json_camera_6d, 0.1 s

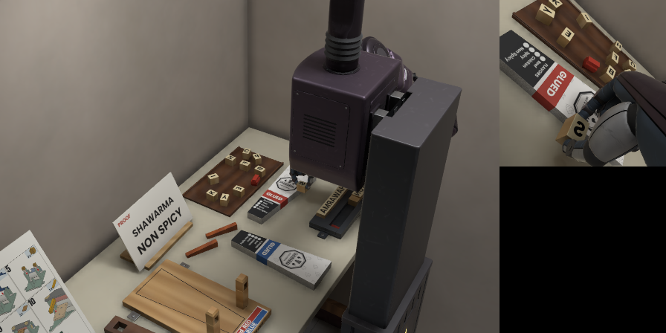R 149 49 1761, 8 84 54, -79 -28 55, 13, tips 13 22 104, 13 57 105, 5 38 53, -8 35 48, -18 34 43. Base. Camera 1151, -1 -81 -59
{"arm": {"position": [0.149, 0.049, 1.761], "rotation": [-0.613, 0.466, -0.638, -0.786, -0.282, 0.550], "gripper": 0.013, "thumb": [0.013, 0.022, 0.104], "index": [0.013, 0.057, 0.105], "middle": [0.005, 0.038, 0.053], "ring": [-0.008, 0.035, 0.048], "little": [-0.018, 0.034, 0.043]}, "base": [0.000, 0.000, 0.000]}

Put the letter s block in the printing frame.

{"arm": {"position": [0.204, 0.056, 1.751], "rotation": [-0.585, 0.476, -0.656, -0.805, -0.247, 0.539], "gripper": 0.000, "thumb": [0.014, 0.036, 0.101], "index": [0.015, 0.044, 0.101], "middle": [0.005, 0.037, 0.054], "ring": [-0.008, 0.034, 0.048], "little": [-0.018, 0.034, 0.044]}, "base": [0.000, 0.000, 0.000]}
